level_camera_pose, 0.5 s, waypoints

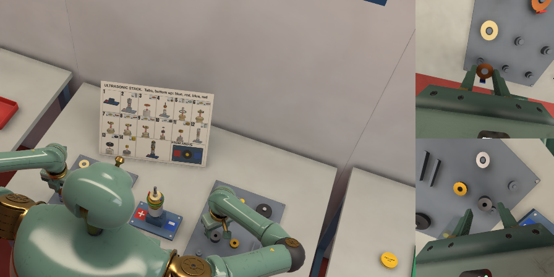R 142 1581 805, 0 100 0, -89 0 -46, 56. L -402 1572 938, 0 100 0, 95 0 -30, 36. Base. Camera 1641, 6 79 60, 100 -7 0
R536895451500600500411500454056 L400893484500600500595500470036 B500500500

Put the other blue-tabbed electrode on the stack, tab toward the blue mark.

L432873478500600500596500529033
